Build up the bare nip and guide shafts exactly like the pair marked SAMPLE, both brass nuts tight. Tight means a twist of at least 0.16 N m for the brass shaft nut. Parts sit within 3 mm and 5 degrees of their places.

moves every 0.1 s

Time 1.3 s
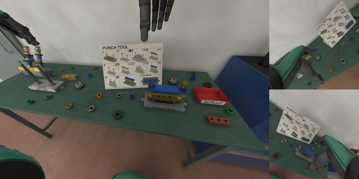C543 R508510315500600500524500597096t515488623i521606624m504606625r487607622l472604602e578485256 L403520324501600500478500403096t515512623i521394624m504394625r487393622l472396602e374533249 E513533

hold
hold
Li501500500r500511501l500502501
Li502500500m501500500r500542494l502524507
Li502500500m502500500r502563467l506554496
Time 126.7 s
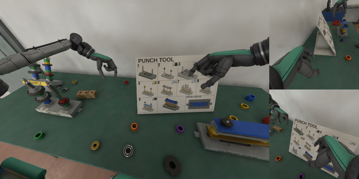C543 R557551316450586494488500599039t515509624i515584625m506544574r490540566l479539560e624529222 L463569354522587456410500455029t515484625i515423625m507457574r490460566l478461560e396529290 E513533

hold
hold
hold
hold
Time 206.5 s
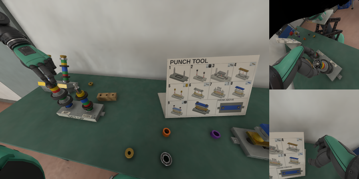C543 R653551324454587520539500592028t515517624i515577625m506543574r490540566l478539560e625529222 L402555327498600501414497551043t515482625i524424626m506424625r490460563l478461556e379526263 E513533

Lt500494500i500506500m500506500r500500504l501500504
L500501500t500488500i500512500m500512500r500500502
Lt500488500i500513500m500512500
Lt500498500i500501500m500501500
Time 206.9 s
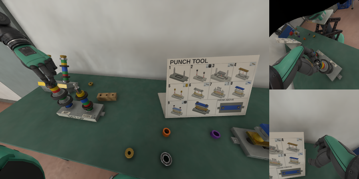C543 R653551324454587520539500592028t515517624i515577625m506543574r490540566l478539560e625529222 L402555327498600501414497551020t515471625i524436626m506436626r490460566l479461559e379526263 E513533

Lt500498499i500501499m500501499r500500499l500500499
Lt500497500i500502500m500503500r500501500l500500501
Lt500498500m500503500r500500499l500500499
Li500502500
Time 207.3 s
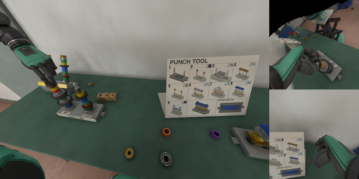C543 R653551324454587520539500592028t515517624i515577625m506543574r490540566l478539560e625529222 L402555327498600501414497551018t515470625i524437626m506437625r490460565l479461559e378526263 E513533

L500501500t500498500i500501500m500501500r500499500l501500500
L500504500i500501500l500500501
L500507499r500500499l501500500
L500508499r500500501l500500501
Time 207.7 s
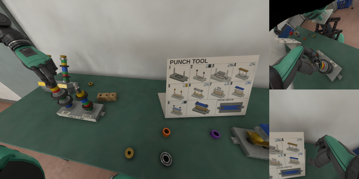C543 R653551325454587520539500592028t515517624i515577625m506543574r490540566l478539560e625529222 L402556327498600502414497551016t515470625i524439625m506438625r490460565l479461559e378526263 E513533

L500512500
L499515501i500499500r500500501
L498518501t500497499i500498500
L498521502t500496499i500497501
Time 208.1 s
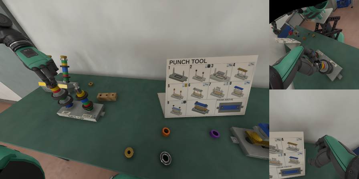C542 R653551325454587520539500592028t515517624i515577625m506543574r490540566l478539560e624529223 L403556328497600503414496551017t515472625i523441624m506439625r490460566l479461560e378527264 E513533

L497523502t500495499
Lt500495499m500499500r500500499l500500499
Lt500496499
Li501496501r500500498l500500498
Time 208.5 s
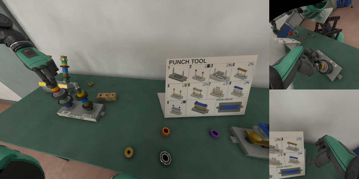C542 R653551325454587520539500592028t515517624i515577625m506543574r490540566l478539560e624529223 L402557328496600503414495551017t516472624i523441624m506439624r490460566l479461559e377527264 E513533

hold
L497516502
L498518502
L498519502
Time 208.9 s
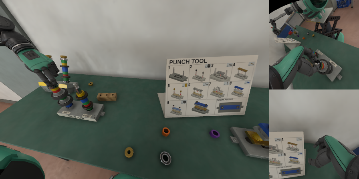C542 R653551325454587520539500592028t515517624i515577625m506543574r490540566l478539560e624529223 L403558328497600503414496551017t516472624i523441624m506440624r490460564l478461558e377527263 E513533

hold
hold
R507505496500504500500 L497512503t499498501i500495502m500497502
R517512487500508500500 L497505502t499505501i501487502m500489502r500500501l500500501
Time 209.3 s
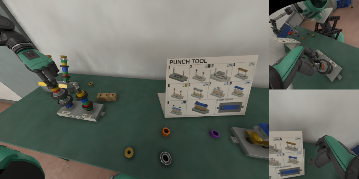C543 R655552323455587522543499590028t515517624i515577625m506543574r490540566l478539560e625529221 L403558327497600502414496551017t516471624i523440624m506439624r490460564l478461558e378527263 E513533

R527517477500510500500 L497500502t499514501i501480502m500481502
R532520472500511500500 L499493501t499518500i501479501m500480501r500500502
R535521469500512500500 L501483499t499514500i500488500m500483501r500500501l501500501
R535521468500513500500 L505474497t500506500m500494500
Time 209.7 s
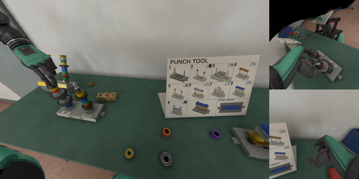C543 R669560311459587529557499582028t515517624i515577625m506543574r490540566l478539560e626532210 L403553327498600501414498551055t515488625i524419625m506417626r490460566l479461559e378526263 E513533

R535521468500513500500 L517476493t500502500m500499500
R535522469499514500500 L531482489
R536523469499514500500 L542488485500499500500
R537522469500513500500 L548491482
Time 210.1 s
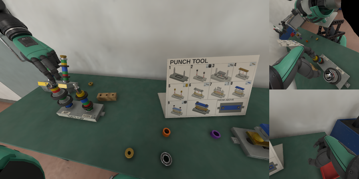C543 R684570297465587536572500569028t515517624i515577625m506543574r490540566l478539560e626534202 L417546322498600502414497550056t515489625i524418625m506417626r490460566l479461560e378525263 E513533

R537521468500513500500 L550494479
R536521468500513500500 L551498477499499499500
R534521467500513500500 L550503477
R533521466500512500500 L549508477
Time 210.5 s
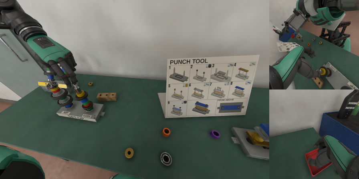C543 R699578284472586542584500555028t515517624i515577625m506543574r490540566l478539560e626535199 L438546313497600501413497550056t515489625i524418625m506417626r490460566l479461560e378526262 E513533

R531521464500513500500 L548512476
R530522463500514500500 L547516475500501499500
R527522461500516500500 L546520475
R525522461500516500500 L545523475500501499500e504494506
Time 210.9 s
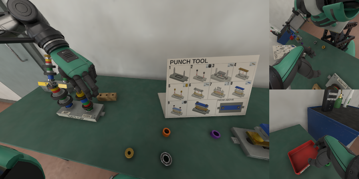C543 R710586270480586547592500539028t515517624i515577625m506543574r490540566l478539560e625535196 L455552304498600501414497551056t515489625i524418625m506417626r490460566l479461560e379525264 E513533

R523524460499516500500 L542526475500501498500e505493507
R521525461499516500500 L541528475500502498500
R516524471500512500500 L541530475
R509523484500507500500 L541530476499501499500
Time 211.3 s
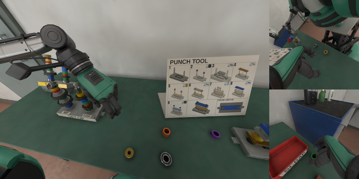C543 R720597254491586550598500518028t515517624i515577625m506543574r490540566l478539560e625536193 L475564292498600501415498553056t515489625i524418625m506417626r490460566l479461560e382522269 E513533

R504516494 L541529477499501499500e518485523
L541529477500501499500e523482526
L541529477e529482529
L542528477e534484532
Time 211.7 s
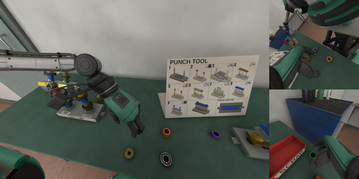C543 R720600253492586550599500516028t515517624i515577625m506543574r490540566l478539560e625537194 L492577282498600501416498554056t515489625i524418625m506417626r490460566l479461560e392514280 E513533

L543528478e540484533
L544528478500499498500e547485532
L544528479e553486530
L544527480500498499500e559488527
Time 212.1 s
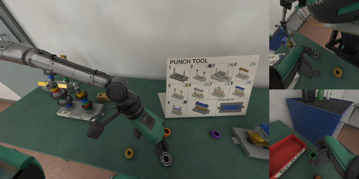C543 R720600253492587549599500516028t515517624i515577625m506543574r490540566l478539560e625537194 L510588273499600500415499553056t515489625i524418625m506417626r490460566l479461560e412507293 E513533

L544527481500498499500e565487521
L542528481e566489515
L532528486500499498500e556494508
L519525492
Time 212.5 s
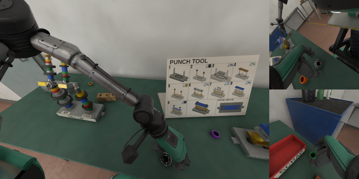C543 R720600253492587549599500516028t515517624i515577625m506543574r490540566l478539560e624537194 L525599266499600500414499551056t515489625i524418625m506417626r490460566l479461560e437503300 E513533

L508517497
hold
hold
hold
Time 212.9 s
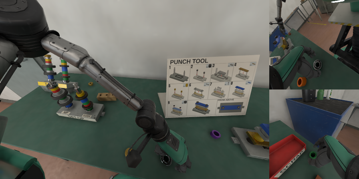C543 R720600253492587549599500516028t515517624i515577625m506543574r490540566l478539560e625537194 L527602265500600500414500551056t515489625i524418625m506417626r490460566l479461560e443503300 E513533

hold
hold
L500500501
hold
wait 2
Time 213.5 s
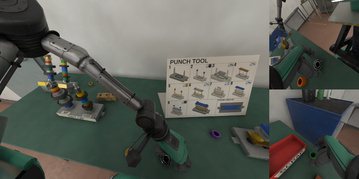C543 R720600253492587549599500516028t515517624i515577625m506543574r490540566l478539560e625537194 L527602266500600500414500551056t515489625i524418625m506417626r490460566l479461560e443504300 E513533

R501507499t500505500i500496501 L500506501t500495500i500505500m500505500
R501513497 L501512501
R501516498t500505500i500495500 L501513501t500495500i500505500m500505500
R501513499t500504500i500494500 L500510501t500496500i500505500m500506500
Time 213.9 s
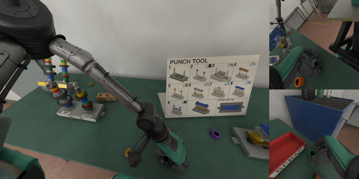C543 R720605253491586549599500517021t515522624i515572626m506543574r490540566l478539560e625538196 L527606266500600500414500551046t515484625i524423626m506423626r490460566l479461560e445505301 E513533

R500507500t500504500i500494500 L499506500t500496500i500505500m500506500
Rt500504500i500494500 Lt500496500i500505500m500506500
Rt500505500i500493500 Lt500496500i500505500m500506500
Rt500501499i500497499 L500500500t500495500i500505500m500506500
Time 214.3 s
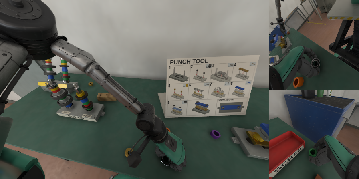C543 R720606252492587549599500516016t515524625i515567626m506543574r490540566l478539560e625539198 L527607266500600500414500551037t515481625i524429626m506429626r490460566l479461560e446505301 E513533

Rt500509498i501490497m500500499r500500499l501500499 Lt500500499i500503500m500501500
Rt502518495i503482494m500500497r500500497l501500497 Lt501490498i499504499m500504498r500500499l500500499
Rt502524493i503478493 Lt501481496i499507498m500508497r500500497l500500497
Ri503479493m500500497r500500497l501500497 Lt502474494i498510497m500511496
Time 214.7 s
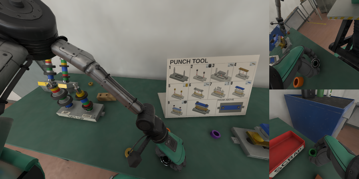C543 R720606253492587549599500517014t515525624i515565625m506543571r490540563l479539557e625539197 L527607266500600500414500551034t515480624i524430625m506430625r490460564l479461558e446506301 E513533

Ri503478493m500500497r500500497l501500498 Lt502476494i498511497r500500497l501500497
R500497500m500500497l500500498 L500498500t502476494i498512497m499512496r500500497
R498486502i504478492m500500497r500500497l500500498 L499488502r500500497l501499498
R496476503 L498479504r500500497l500500498
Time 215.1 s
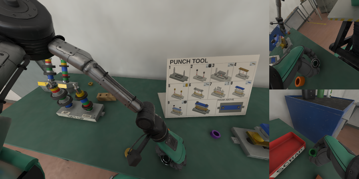C543 R720603253491587549599500516014t515525624i515565625m506544568r490540560l479539554e625538196 L527604267500600500414500551034t515479624i524431625m505430625r491460561l479460555e444505301 E513533

R497479501500500499500m500500497r500501497l500501498 L498483503500499500500
L499493501r500499497l500500498
Rt503524493m500500497l500501498
R501501500
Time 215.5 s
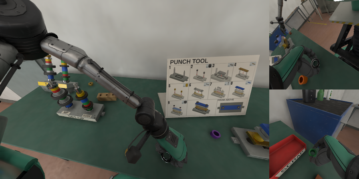C543 R720599253492587549599500517014t515525624i516565625m506544564r490541557l479540552e624536193 L527601267500600500414500550034t515479624i524431625m505430625r491459558l479460553e441505301 E513533

Rm500501498r499501499l500501499 Lr499499498l500499499
hold
R499498499
Rr500502499 Lt501476494r500498499l500499499
